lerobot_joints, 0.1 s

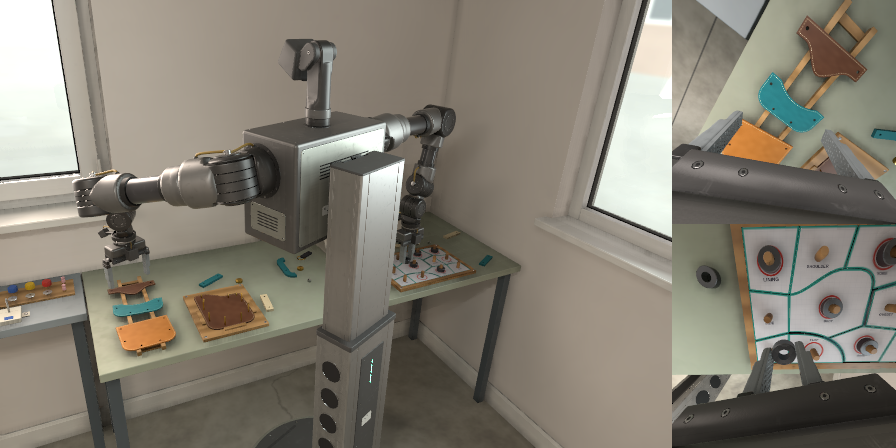R joints 33 97 -123 119 0 -23 -83, 51 -545 87, 0 0 -100, -19 -98 0, 31. L joints 75 27 -96 70 -73 -8 133, 577 259 132, 0 0 -100, 0 -100 0, 110. Torso joints 841. Base. Camera -768 973 970, 55 -73 -41, -78 -62 5
{"right_j1.pos": 32.8, "right_j2.pos": 96.7, "right_j3.pos": -123.2, "right_j4.pos": 118.8, "right_j5.pos": 0.3, "right_j6.pos": -23.1, "right_j7.pos": -82.9, "right_grip.pos": 28, "left_j1.pos": 74.6, "left_j2.pos": 26.7, "left_j3.pos": -96.4, "left_j4.pos": 70.1, "left_j5.pos": -72.8, "left_j6.pos": -8.3, "left_j7.pos": 132.9, "left_grip.pos": 100, "t1.pos": 841.2, "forward.pos": 0.0, "left.pos": 0.0, "turn_left.pos": 0.0}

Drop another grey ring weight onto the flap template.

{"right_j1.pos": 28.4, "right_j2.pos": 95.6, "right_j3.pos": -129.3, "right_j4.pos": 112.0, "right_j5.pos": 11.3, "right_j6.pos": -16.7, "right_j7.pos": -86.0, "right_grip.pos": 0, "left_j1.pos": 74.6, "left_j2.pos": 26.6, "left_j3.pos": -96.4, "left_j4.pos": 69.9, "left_j5.pos": -72.7, "left_j6.pos": -8.3, "left_j7.pos": 132.8, "left_grip.pos": 100, "t1.pos": 841.1, "forward.pos": 0.0, "left.pos": -0.1, "turn_left.pos": 0.0}
